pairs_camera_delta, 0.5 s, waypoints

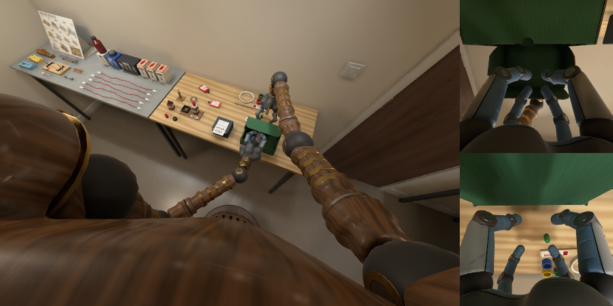R 252 -252 1051, -2 46 89, -37 -83 42, 88, tips 0 -54 179, 54 0 179, 0 54 179, -54 0 178. L 165 -94 920, 41 -73 55, -69 15 70, 36, tips 0 28 179, 27 0 179, 0 -27 179, -28 0 179. Base. Camera 944, 0 -44 -90

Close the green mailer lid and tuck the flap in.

R: position x=-22 y=+17 z=-133 rotation rx=-10.4 ry=-4.1 rz=+3.1 grip=+1 thumb thumb_x=+0 thumb_y=-1 thumb_z=+0 index index_x=+0 index_y=+0 index_z=+0 middle middle_x=+0 middle_y=+1 middle_z=+0 ring ring_x=+0 ring_y=+0 ring_z=+0 | L: position x=-49 y=+57 z=-33 rotation rx=-7.9 ry=+7.4 rz=-9.8 grip=+1 thumb thumb_x=+0 thumb_y=+0 thumb_z=+0 index index_x=+0 index_y=+0 index_z=+0 middle middle_x=+0 middle_y=+0 middle_z=+0 ring ring_x=-1 ring_y=+0 ring_z=+1 | base forward=+0 left=+0 turn_left=+0.0
